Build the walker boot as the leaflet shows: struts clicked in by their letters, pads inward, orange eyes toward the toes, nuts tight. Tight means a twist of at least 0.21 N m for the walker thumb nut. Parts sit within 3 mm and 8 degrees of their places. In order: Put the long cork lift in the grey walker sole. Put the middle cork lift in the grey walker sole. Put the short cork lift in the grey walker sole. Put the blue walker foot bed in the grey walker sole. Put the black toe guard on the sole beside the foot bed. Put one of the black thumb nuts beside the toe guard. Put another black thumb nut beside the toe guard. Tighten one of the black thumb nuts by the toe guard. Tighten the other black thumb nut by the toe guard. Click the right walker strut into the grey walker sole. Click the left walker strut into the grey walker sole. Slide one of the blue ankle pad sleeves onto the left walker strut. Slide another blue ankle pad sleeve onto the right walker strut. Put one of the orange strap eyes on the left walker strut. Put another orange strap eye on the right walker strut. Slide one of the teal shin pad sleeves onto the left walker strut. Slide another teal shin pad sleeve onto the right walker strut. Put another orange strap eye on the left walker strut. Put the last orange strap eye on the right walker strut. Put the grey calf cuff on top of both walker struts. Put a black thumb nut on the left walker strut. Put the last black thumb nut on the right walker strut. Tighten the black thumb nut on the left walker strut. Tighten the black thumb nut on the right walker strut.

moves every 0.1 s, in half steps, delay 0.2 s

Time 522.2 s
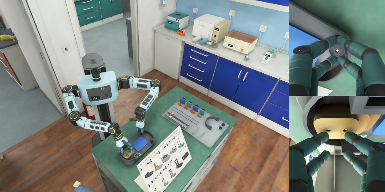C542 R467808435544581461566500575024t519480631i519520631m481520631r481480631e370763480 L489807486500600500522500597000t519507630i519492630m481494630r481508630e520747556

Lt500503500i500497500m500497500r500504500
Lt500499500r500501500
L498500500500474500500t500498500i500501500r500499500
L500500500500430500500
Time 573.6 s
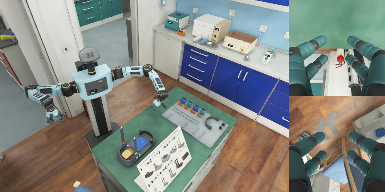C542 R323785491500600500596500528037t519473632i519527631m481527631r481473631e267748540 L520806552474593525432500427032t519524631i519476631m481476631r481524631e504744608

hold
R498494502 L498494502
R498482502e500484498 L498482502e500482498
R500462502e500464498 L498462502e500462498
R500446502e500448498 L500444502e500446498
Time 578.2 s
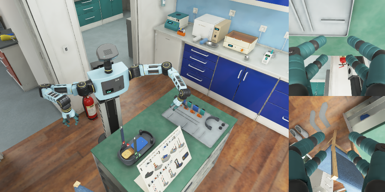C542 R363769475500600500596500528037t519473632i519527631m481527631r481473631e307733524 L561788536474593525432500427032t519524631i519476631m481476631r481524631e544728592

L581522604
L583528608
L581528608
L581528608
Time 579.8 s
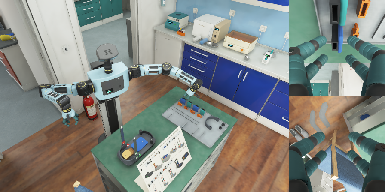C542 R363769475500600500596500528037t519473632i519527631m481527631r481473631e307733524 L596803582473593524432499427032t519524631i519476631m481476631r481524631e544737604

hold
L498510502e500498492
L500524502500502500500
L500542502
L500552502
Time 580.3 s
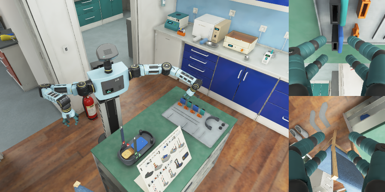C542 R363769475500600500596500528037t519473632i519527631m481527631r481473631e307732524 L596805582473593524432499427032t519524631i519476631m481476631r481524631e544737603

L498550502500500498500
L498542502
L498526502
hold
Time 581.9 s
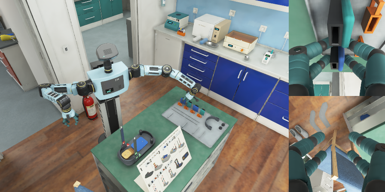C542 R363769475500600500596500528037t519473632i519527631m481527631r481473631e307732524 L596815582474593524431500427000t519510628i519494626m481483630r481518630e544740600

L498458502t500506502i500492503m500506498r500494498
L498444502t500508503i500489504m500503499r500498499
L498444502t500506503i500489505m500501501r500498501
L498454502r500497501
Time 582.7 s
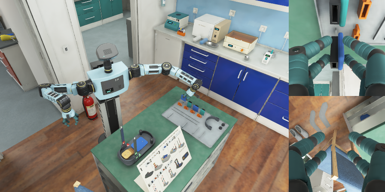C542 R363769475500600500596500528037t519473632i519527631m481527631r481473631e307732524 L596804582474594524431500427016t519517631i519484631m481481632r481519632e544736604

Lr500495498
Lm500505498r500494498
Lm500506498
Lr500494498
L496498500
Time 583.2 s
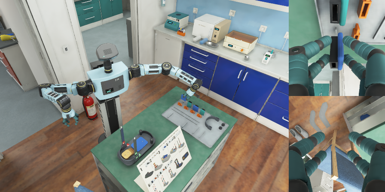C542 R363769475500600500596500528037t519473632i519527631m481527631r481473631e307732524 L596803582474593524431500427016t519516631i519484631m481481632r481518632e544736604

Lm500507498r500493498
hold
Lm500508497
hold
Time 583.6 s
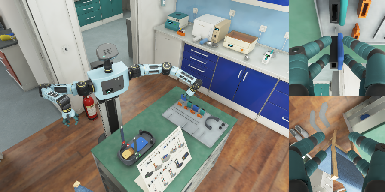C542 R363769475500600500596500528037t519473632i519527631m481527631r481473631e307732524 L596803582474593525431500427016t519516631i519484631m481481632r481518632e544736604

Lm500509497r500492497
hold
Lm500509497
L498492500
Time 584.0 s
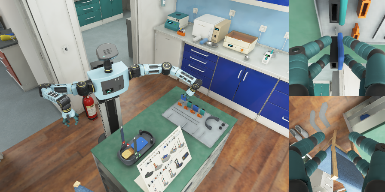C542 R363769475500600500596500528037t519473632i519527631m481527631r481473631e307732524 L596803582474593524431500427016t519516631i519484631m481482631r481518632e544736604

L496480498m500510497r500491497
L484462489500496500500
L467444474500490500500
L446434453500482500500r500490496
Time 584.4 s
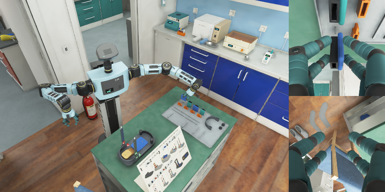C542 R363769475500600500596500528037t519473632i519527631m481527631r481473631e307732524 L596803582474593524431500427016t519516631i519484631m481482631r481518632e544736604

L425434432500474502500m500511496
L410440420500470502500
L402446411500468502500
L400450411500466502500m500512496r500489496e498484504
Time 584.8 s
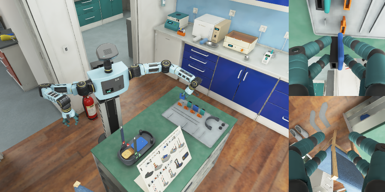C542 R363769475500600500596500528037t519473632i519527631m481527631r481473631e307732524 L587792574472594521439500421016t519516631i519484631m481482631r481518631e543733610

L398450411500464504500
L398450411500464504500
L398450411500464504500
L398452409500466504500m500512496r500488496
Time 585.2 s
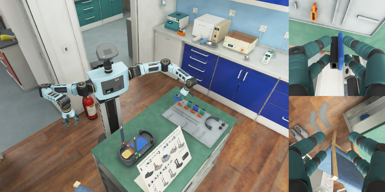C542 R363769475500600500596500528037t519473632i519527631m481527631r481473631e307733524 L572784559469594516455500411016t519516631i519484631m481482631r481518631e543731611

L398452409500466504500
L398450409500466504500m500513496
L396450409498466502500r500487496e502474464
L396450409498464502500e500468462
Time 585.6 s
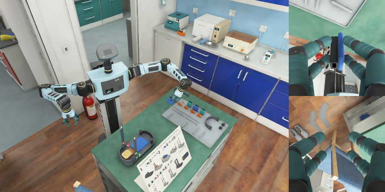C542 R363769475500600500596500528037t519473632i519527631m481527631r481473631e307733524 L555776544465593510473500404016t519516631i519484631m481482631r481518631e543728607

L396450409498464502500m500513496
L398450409498464504500
L398452411498466504500m500514495r500486495
L398452409498466504500
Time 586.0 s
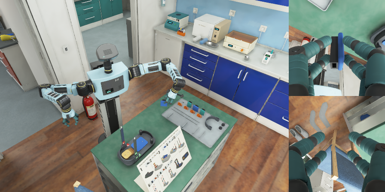C542 R363769475500600500596500528037t519473632i519527631m481527631r481473631e307732524 L541769530464593504490500401016t519516631i519484631m481483631r481518631e543724602

L398452409498466502500e487460437
L398452409498466502500r500485495e481456433
L398450411498466502500e475452429
L398452411498464504500m500515495
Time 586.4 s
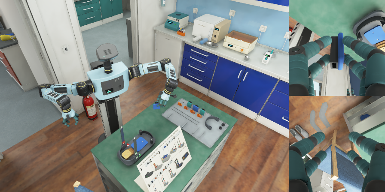C542 R363769475500600500596500528037t519473632i519527631m481527631r481473631e307732524 L525761515464593497508500400016t519516631i519484631m481483632r481518631e542719593

L398450409498464502500
L398452409498464502500m500515494
L398450409498466502500r500484494
L398452411498466502500
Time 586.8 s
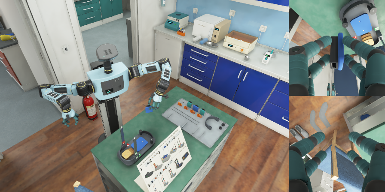C542 R363769475500600500596500528037t519473632i519527631m481527631r481473631e307733524 L509754500465593489528500404016t519516631i519484631m481483632r481518631e538711581

L398452411496466502500m500516494
L398452411496466502500e427458423
L396450409496464502500r500483494
L396452409498464502500
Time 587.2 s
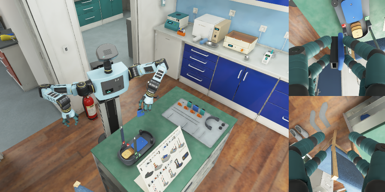C542 R363769475500600500596500528037t519473632i519527631m481527631r481473631e307733524 L493746485467593483545500411016t519516631i519484631m481483631r481518631e529705568

L398452409498464502500
L402462413498466502500m500516493r500483493
L410480422496470502500
L427502439496476502500m500517493r500482493
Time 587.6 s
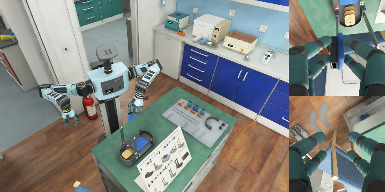C542 R363769475500600500596500528037t519473632i519527631m481527631r481473631e307733524 L475737467472593476564500423016t519516631i519484631m481483631r481518632e511698551

L454520462496484502500
L477526481
Lr500482493
hold
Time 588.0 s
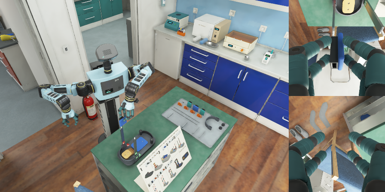C542 R363769474500600500596500528037t519473632i519527631m481527631r481473631e307733524 L463737457475593472573499432016t519516631i519484631m481483631r481517631e502699545

Lm500518493
Lr500481492
hold
hold
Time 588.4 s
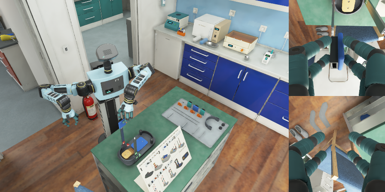C542 R363769475500600500596500528037t519473632i519527631m481527631r481473631e307733524 L463739457474592471573499432016t519516631i519484631m481483631r481517631e502700545

hold
L504498506
L506500506m500519492
Lr500480492
hold
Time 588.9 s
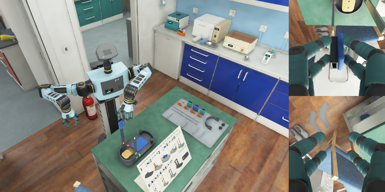C542 R363769475500600500596500528037t519473632i519527631m481527631r481473631e307733524 L463739457474592471573499432016t519516631i519484631m481483631r481517631e502700545

L502498504
hold
Lm500520492r500480491
hold
L500500506r500479491
L498504508
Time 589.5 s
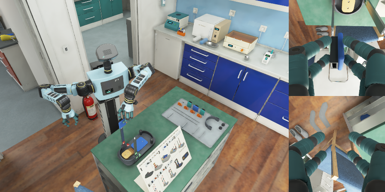C542 R363769475500600500596500528037t519473632i519527631m481527631r481473631e307733524 L463739457474592471573499432016t519516631i519484631m481483631r481517631e502700545

L496506508
L496508508
L496510506m500521491
L498514506r500479491
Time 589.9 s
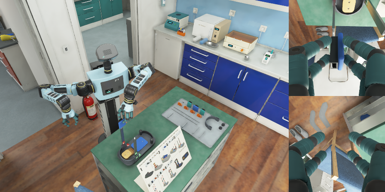C542 R363769475500600500596500528037t519473632i519527631m481527631r481473631e307733524 L463740457474592471573499432016t519516631i519484631m481483631r481517631e503699545

L500520504
L502524504
L502526504
L502528504
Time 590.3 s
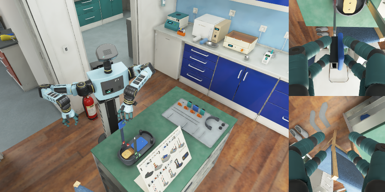C542 R363769475500600500596500528037t519473632i519527631m481527631r481473631e307733524 L462743458474592471573499432016t519516631i519484631m481483631r481517631e504700545

L500528504m500522491r500478490
L502528504
L500524504
L502520504
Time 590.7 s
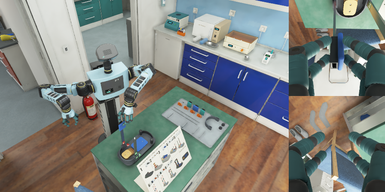C542 R363769475500600500596500528037t519473632i519527631m481527631r481473631e307733524 L462748458474592471573499432016t519516631i519484631m481483631r481517631e505701545

L502512504
hold
L500502504m500523490r500477490
hold
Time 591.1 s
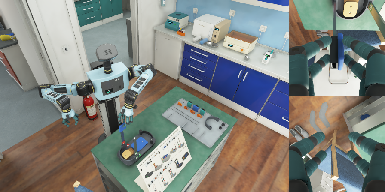C542 R363769475500600500596500528037t519473632i519527631m481527631r481473631e307733524 L462751458474592471573499432016t519516631i519484631m481483631r481517631e506702545

hold
hold
L502510504
L502524504
L502550504m500524490
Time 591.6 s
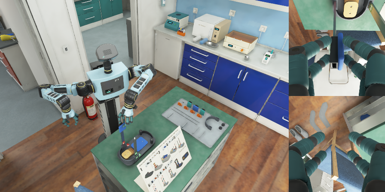C542 R363769475500600500596500528037t519473632i519527631m481527631r481473631e307733524 L462751458474592471573499432016t519516631i519484631m481483631r481517631e506702545

L502572502e506518490
L502592502r500476489e507524488
L502602502
L502608504m500524489
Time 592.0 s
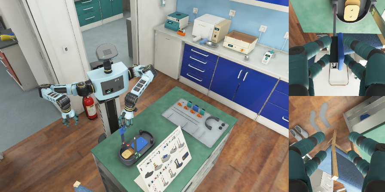C542 R363769475500600500596500528037t519473632i519527631m481527631r481473631e307732524 L462761458474592471573499432016t519516631i519484631m481483631r481517631e507705544

L502608504500500500500
L502608504
L500606504m500525489
L500596504
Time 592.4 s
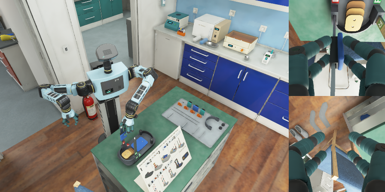C542 R363769475500600500596500528037t519473632i519527631m481527631r481473631e307733524 L462777458474592471573499432016t519516631i519484631m481483631r481517631e508709542

L500580504
L502560504
L502542504t500506500i500493500m500519490r500481490
Lt500513500i500487500m500511493r500489493
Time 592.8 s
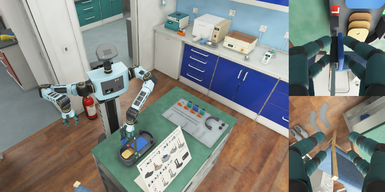C542 R363769474500600500596500528037t519473632i519527631m481527631r481473631e307733524 L462793458474592472573499432016t519516631i519484631m481483631r481517631e508716539

Lt500512500m500509493r500492493
Lm500507494r500493494
Lm500505496r500495496
L502498504m500503497r500497498
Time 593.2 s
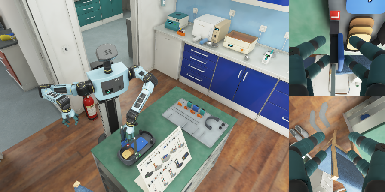C542 R363769474500600500596500528037t519473632i519527631m481527631r481473631e307733524 L462797458474592471573499432038t519528631i519473631m481482629r481518629e508719538

Lm500501499r500499499
Lm500499500r500501500
Lm500498501r500503501
Lm500496501r500504501
Lm500495502r500506502
Lm500492502r500508502
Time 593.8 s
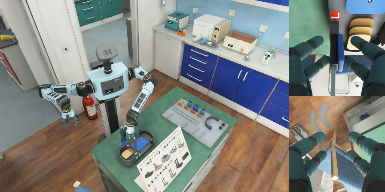C542 R363769475500600500596500528037t519473632i519527631m481527631r481473631e307733524 L463797458474592471573499432042t519529631i519471631m481480628r481520628e508719538

Lm500493502r500507502
hold
L502498504m500497501
L508490510
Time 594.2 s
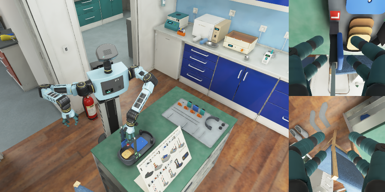C542 R363769475500600500596500528037t519473632i519527631m481527631r481473631e307733524 L463797458474592471573499432042t519529631i519471631m481474630r481527630e508719538

L515476519
L530452535
L546430550t500496500i500504500m500504500r500496500
L559414559500494500500t500494499i500509499m500509499r500491499
